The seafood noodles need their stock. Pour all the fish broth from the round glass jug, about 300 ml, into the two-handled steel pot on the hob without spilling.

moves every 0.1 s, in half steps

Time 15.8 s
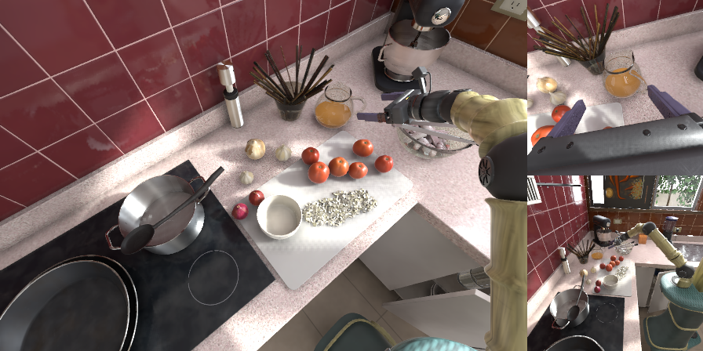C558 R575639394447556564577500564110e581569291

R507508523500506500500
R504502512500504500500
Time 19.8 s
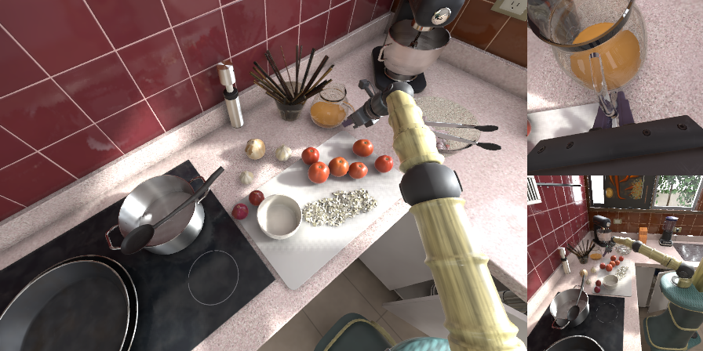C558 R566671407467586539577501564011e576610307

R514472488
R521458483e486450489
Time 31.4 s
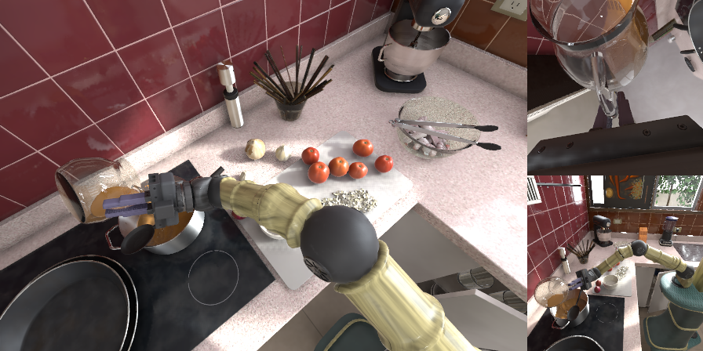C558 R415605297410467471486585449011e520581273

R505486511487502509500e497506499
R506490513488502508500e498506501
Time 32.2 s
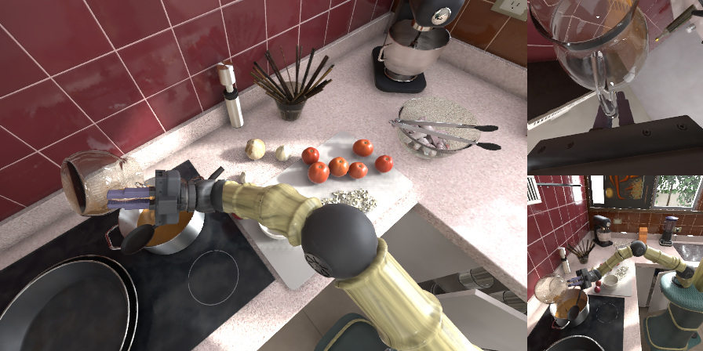C558 R416603301412458478479576439011e520583274

hold
hold
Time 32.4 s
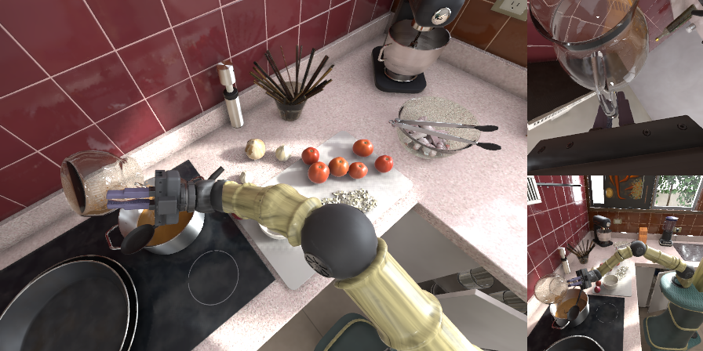C558 R416603300412458478479576439011e520583274

hold
hold
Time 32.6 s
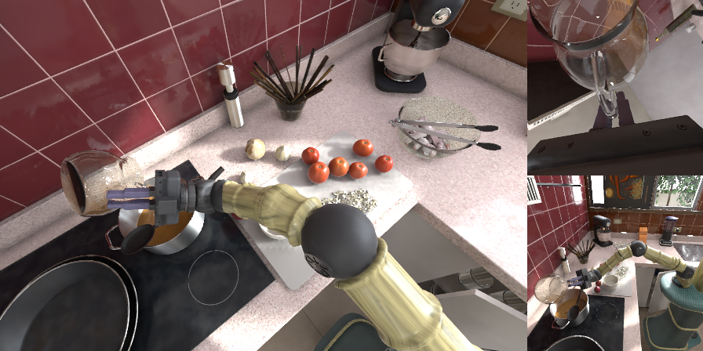C558 R416603300412458478479576439011e520583274

R501498497
R503498496
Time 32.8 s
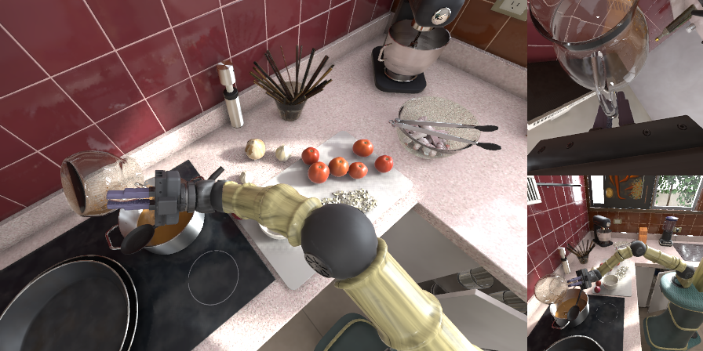C558 R416604300412458478479576439011e520583274

hold
hold
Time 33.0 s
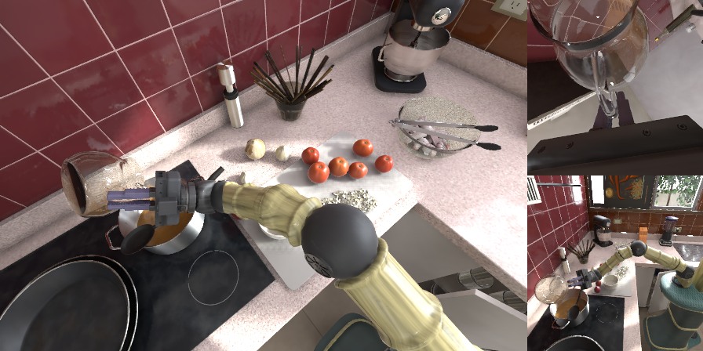C558 R416604300412458478479576439011e520583274

hold
hold
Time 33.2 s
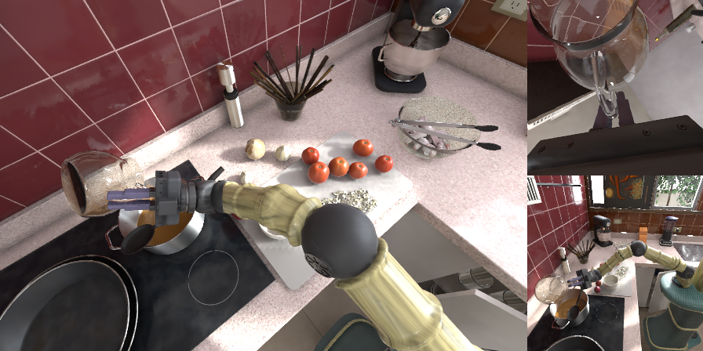C558 R416604300412458478479576439011e520583274

hold
hold
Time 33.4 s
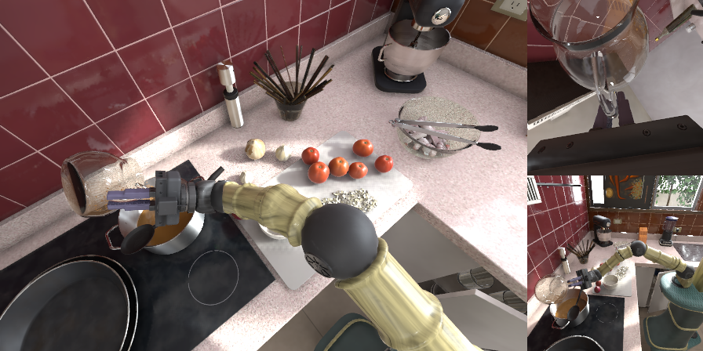C558 R416604300412458478479576439011e520583274

hold
hold
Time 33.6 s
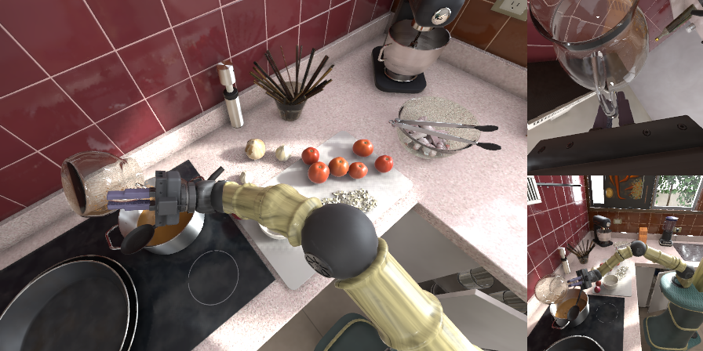C558 R416604300412458478479576439011e520583274

hold
hold
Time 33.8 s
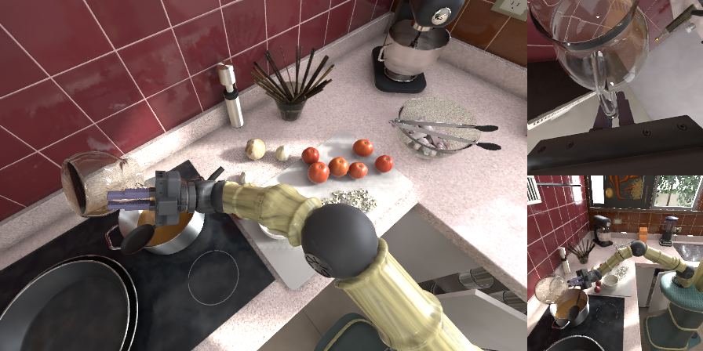C558 R416604300412458478479576439011e520583274

hold
hold
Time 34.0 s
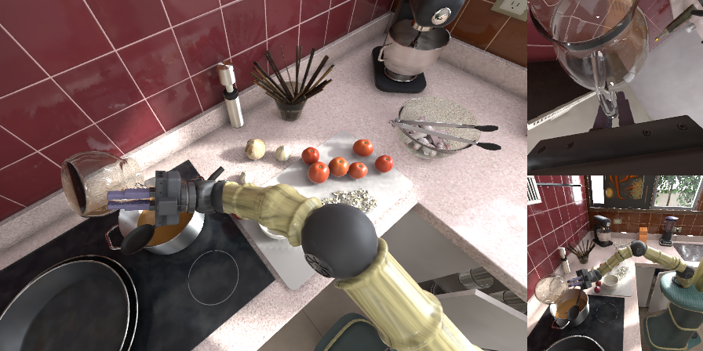C558 R416604300412458478479576439011e520583274

hold
hold
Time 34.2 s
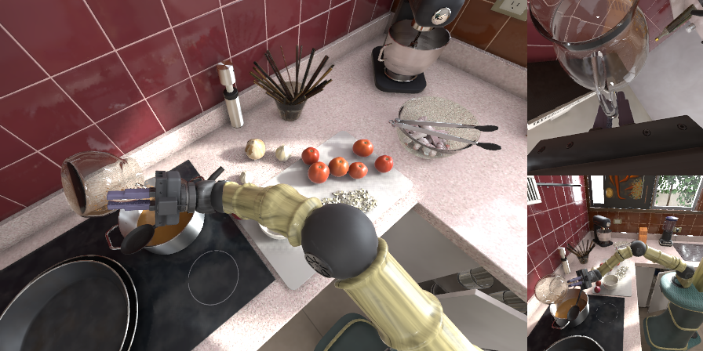C558 R416604300412458478479576439011e520583274

hold
hold
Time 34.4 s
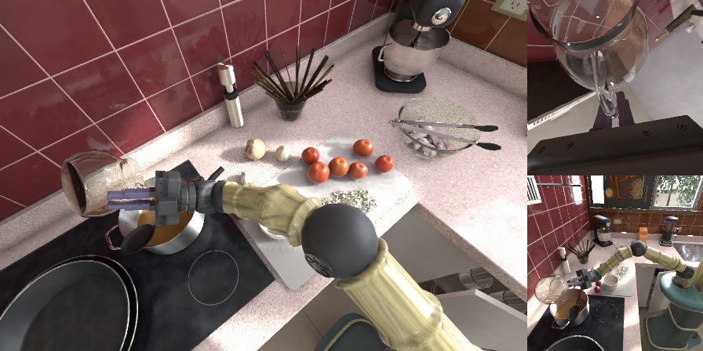C558 R416604300412458478479576439011e520583274

hold
hold
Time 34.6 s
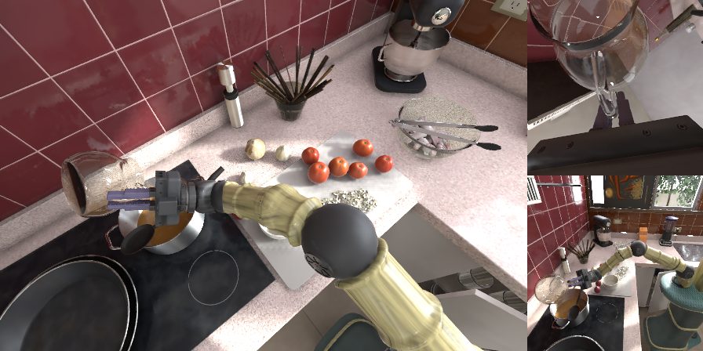C558 R416604300412458478479576439011e520583274

hold
hold
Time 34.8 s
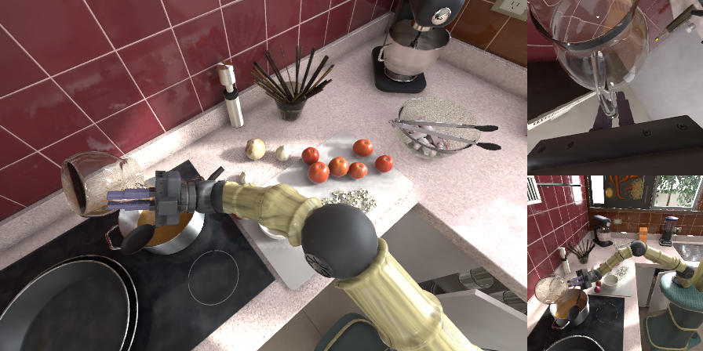C558 R416604300412458478479576439011e520583274

hold
hold
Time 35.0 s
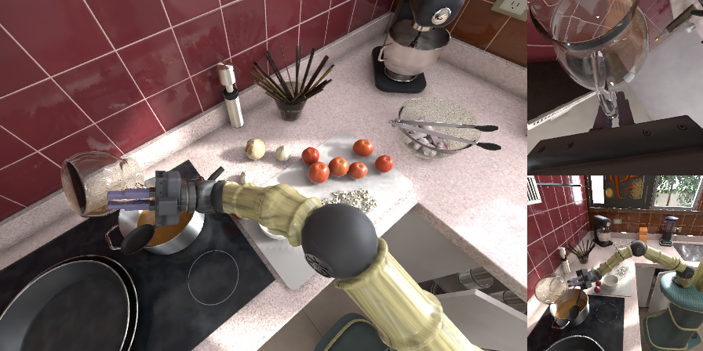C558 R416604300412458478479576439011e520583274

hold
hold
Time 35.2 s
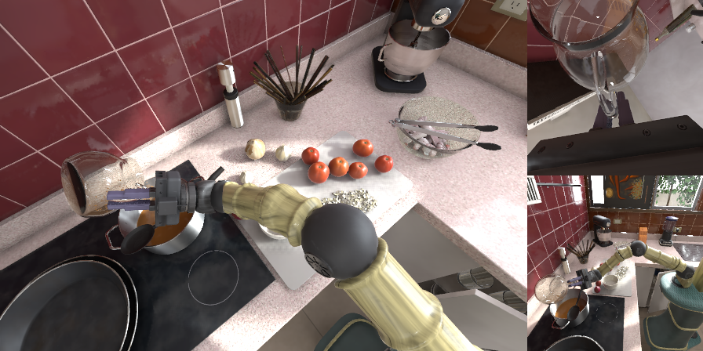C558 R416604300412458478479576439011e520583274

hold
hold
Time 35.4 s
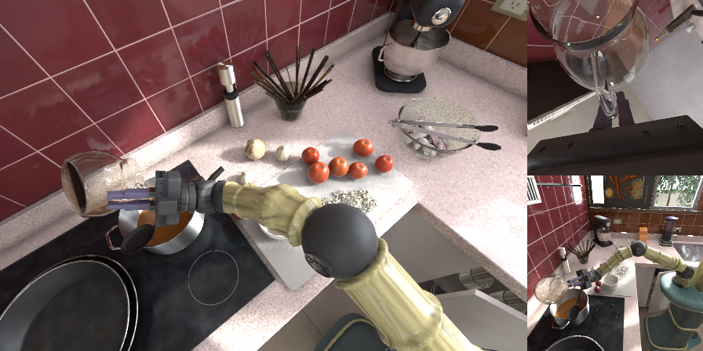C558 R416604300412458478479576439011e520583274

hold
R500498496504500500500
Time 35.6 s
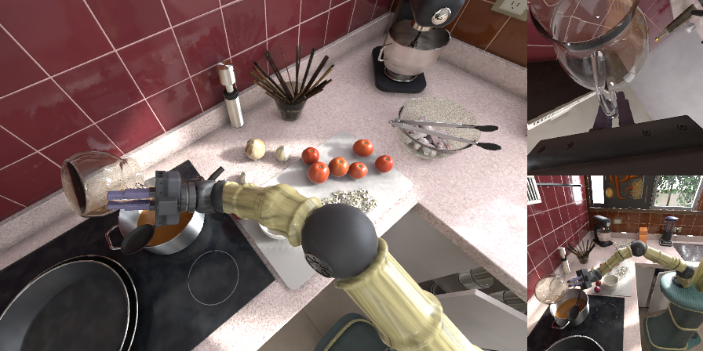C558 R416604300412458478479576439011e520583274

R498500492508498498500
R496504487516496497500
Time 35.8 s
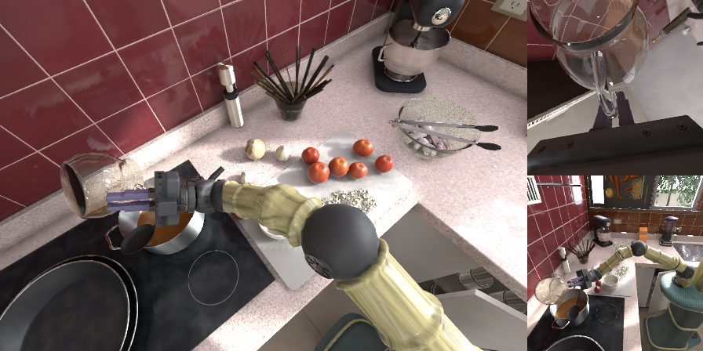C558 R416604299411461475482579441011e520582274

R495510480523496493500
R491514473530496489500
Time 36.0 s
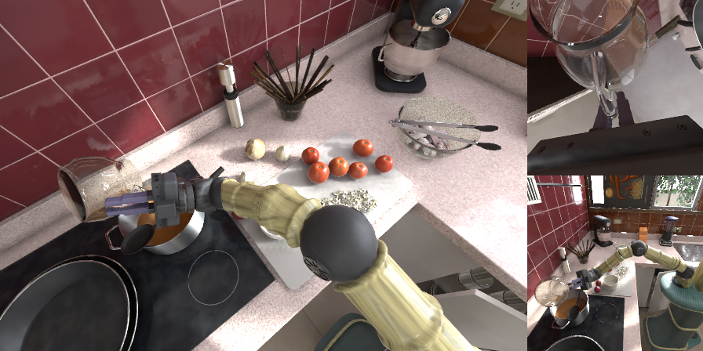C558 R415606297410467470486585449011e520582273

R491516469535494485500
R490520467537494484500
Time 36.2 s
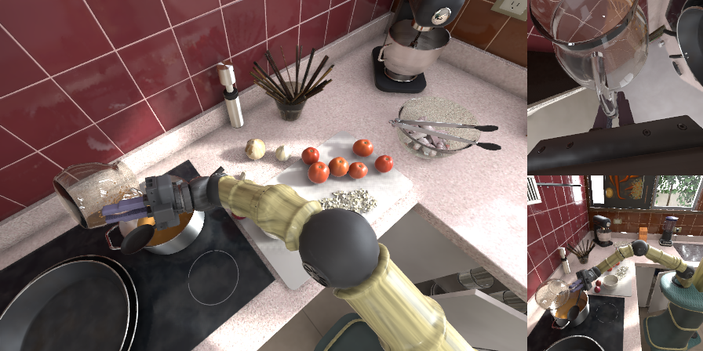C558 R414608293409478464493592460011e519580271

R492522470539494485500e487484473
R493522472539494485500
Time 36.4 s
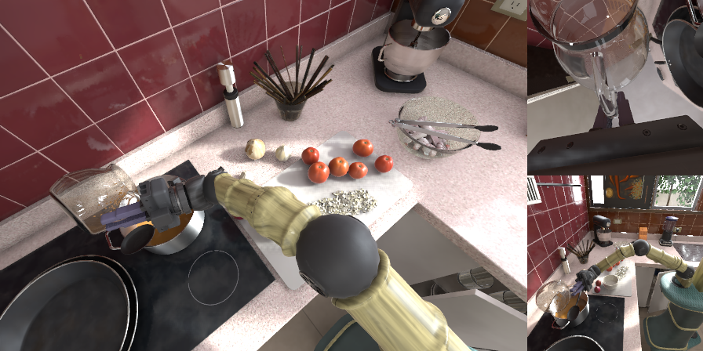C558 R414611291409487460499596471011e518579268

R493522472539496485500
R495522476539496485500
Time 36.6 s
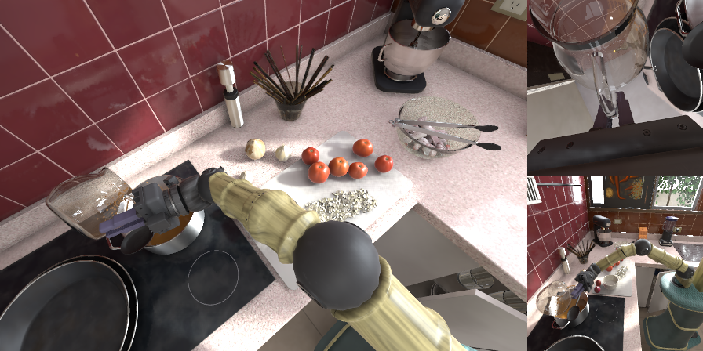C558 R413614287410502457507599489011e517576265

R497524479539496485500
R498520483541496484500
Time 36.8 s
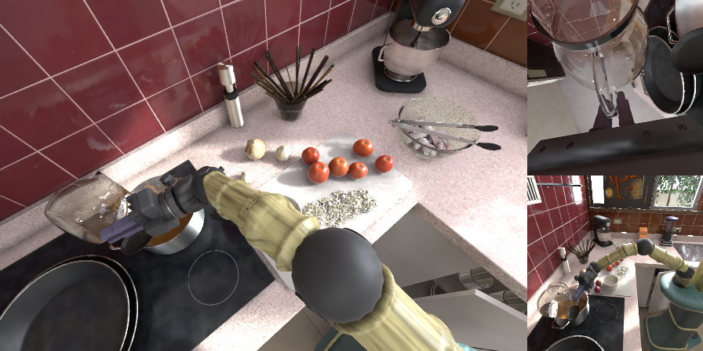C558 R412616286411511457512599500011e516574262

R503514487540496482500
R509506496539498485500
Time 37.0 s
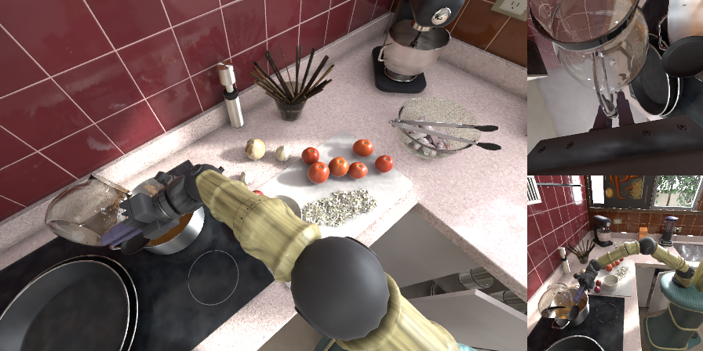C558 R413619284413527458521596519011e516572259

R514504502539498485500
R522504509539498483500
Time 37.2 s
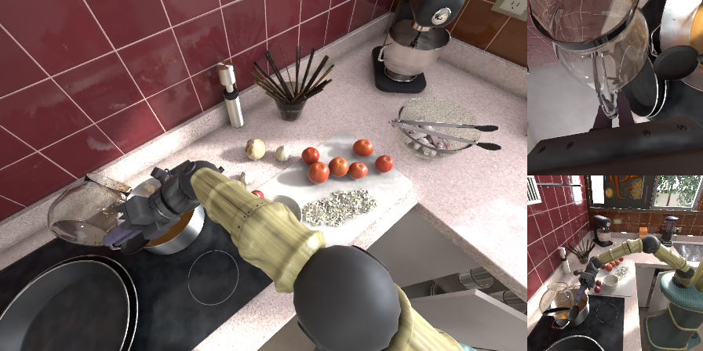C558 R414619285415536461526592529011e516568256

R534504515539498483500e503472465
R554502529539500483500
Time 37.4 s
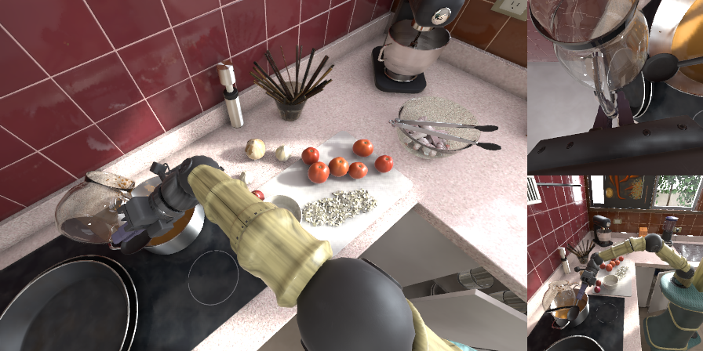C558 R419621287419550468533583545011e516565252

R575504543538502481500
R594504556535502481500
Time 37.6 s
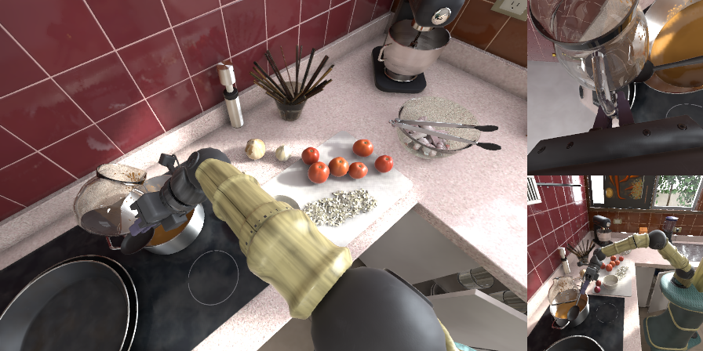C558 R428621293423560477540573555011e519561249

R604506562533502481500
R606506566531504482500
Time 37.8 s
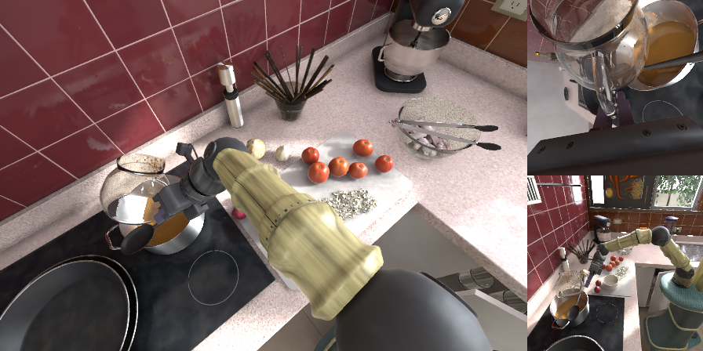C558 R436622298427566483544565562011e523556248

R607506563531504481500
R607504563531504481500e525474488
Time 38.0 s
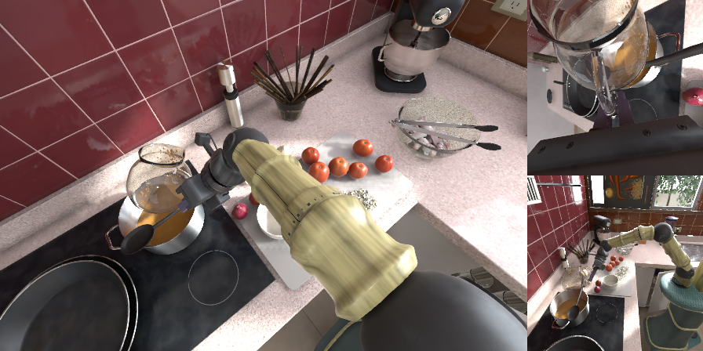C558 R451623307434575494551551569011e527553247

R607504563530504483500
R606506561528504484500
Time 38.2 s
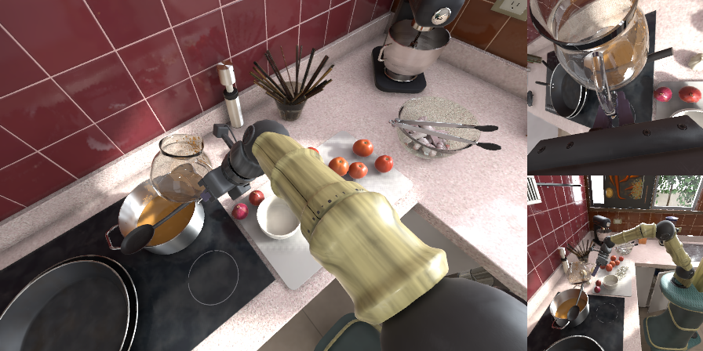C558 R462624314439579503556540573011e529550245

R610506560526504485500
R611504557522504487500
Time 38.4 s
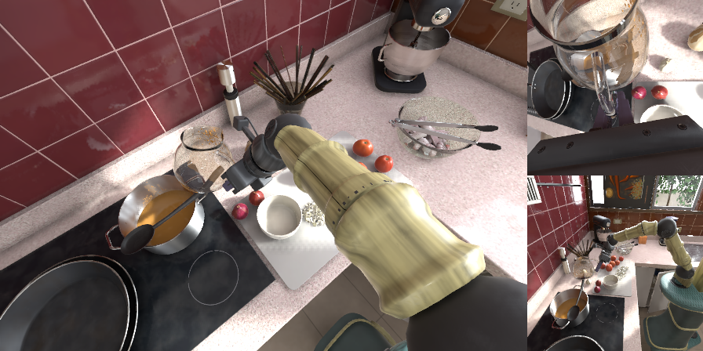C558 R474625320444582511559530575011e533548245

R610504555521504488500
R610506555519506488500
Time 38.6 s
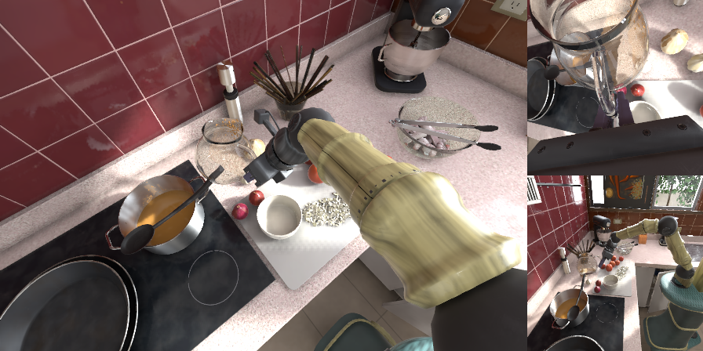C558 R487625327449584518561521576011e537546246

R610508551515506490500
R611506548514504493500
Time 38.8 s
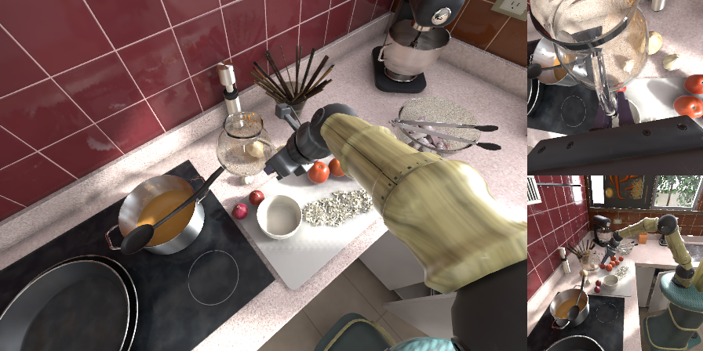C558 R496626331452585522563516576011e540545247

R612506545513504494500e527494518
R612508543511506495500e524498522
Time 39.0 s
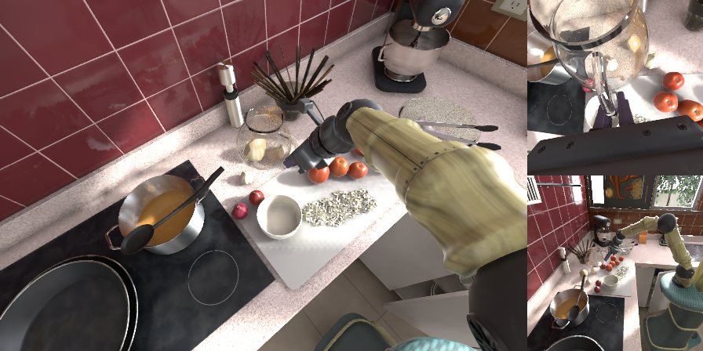C558 R511628337455585527565510576011e543544249

R610508542509506496500e529500528
R612508541507506496500e534502532
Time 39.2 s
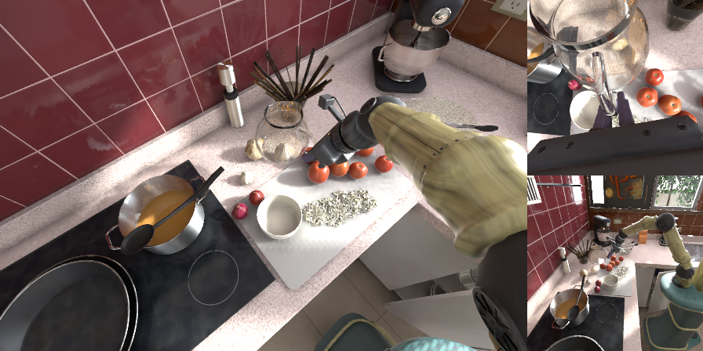C558 R523629342458586530566507574011e546544252

R614508542505506497500e536504536
R612510541506506499500e536508538
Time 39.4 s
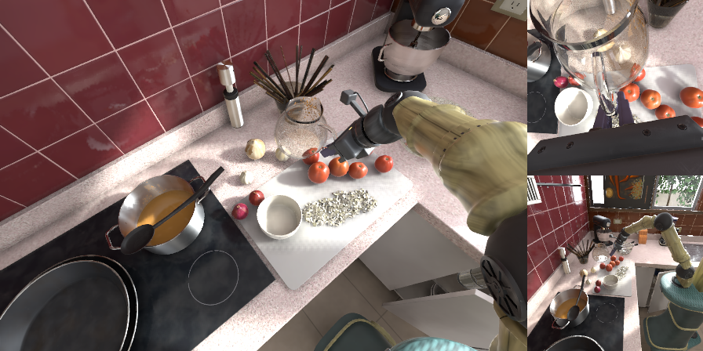C558 R536630347459586532568505573011e549545256

R608508543508506498500e538512541
R606508548507504496500e536518547
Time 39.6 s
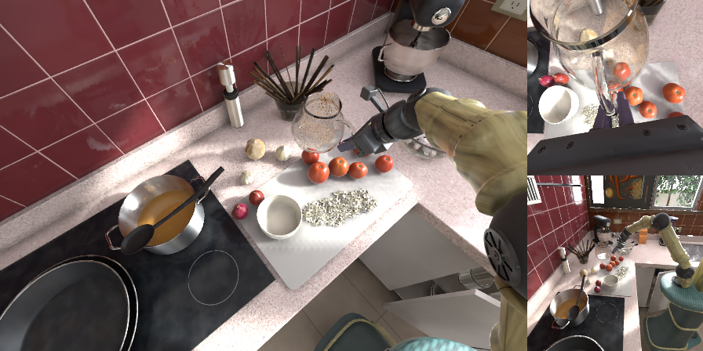C558 R547632351461586534569503572011e553546261

R603508556505504497500e537526557
R599510565e539536566
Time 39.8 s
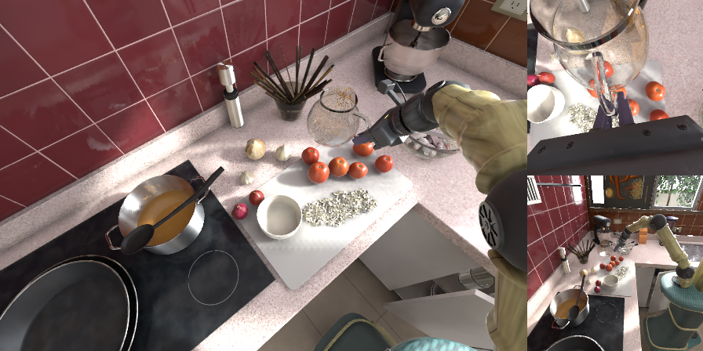C558 R559633358463586535570501571011e557549267

R593510570504502500500e543546568
R587510577e547554573
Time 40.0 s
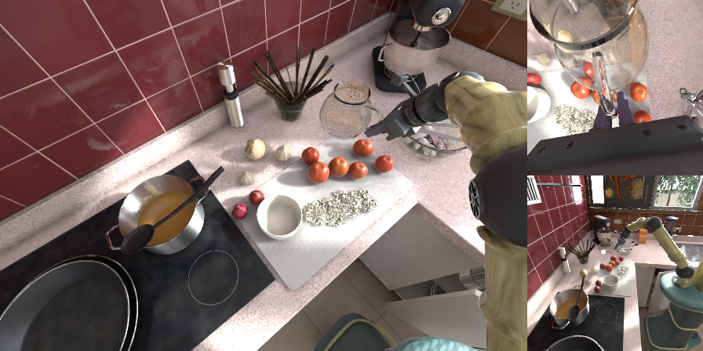C558 R568635366463586536570501571011e561555275

R581510583504500500500e553564576
R575514588503498501500e559576575
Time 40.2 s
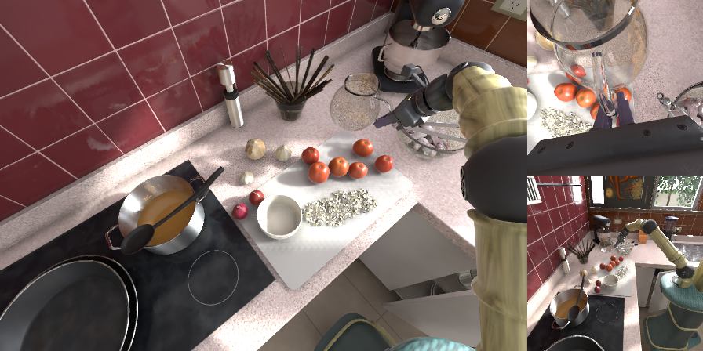C558 R575636373463586536570500571011e567562283

R565520591e566588575
R534540588e557594570
